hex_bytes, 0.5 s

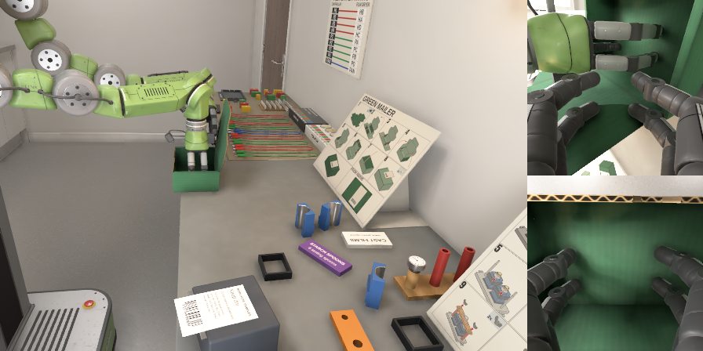R -174 486 1044, 1 100 1, -22 0 98, 77, tips 18 -46 147, 18 47 146, -18 48 147, -18 -46 147. L -153 394 1137, 19 57 -80, -12 82 55, 30, tips 19 23 146, 18 -23 147, -18 -25 147, -18 23 146. Base. Camera 1353, 3 41 91, 100 -7 0

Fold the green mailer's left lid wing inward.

8058017FC80080080060E800800800800800800800800800800800800AF299455062B80580DC1B8008008008008008008008247F7800800800800800800
